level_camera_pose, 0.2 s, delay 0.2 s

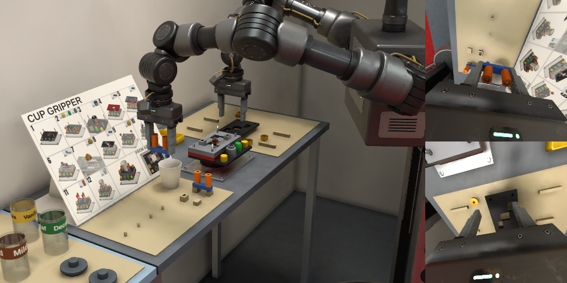R 63 638 1782, 0 100 0, -86 0 51, 69. L -134 578 1369, 0 100 0, -85 0 52, 55. Base. Camera 728, 0 38 92, 100 0 0
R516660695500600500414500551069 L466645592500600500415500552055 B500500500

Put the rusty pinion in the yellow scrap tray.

R508652673500600500414500551029 L467644592500600500415500552049
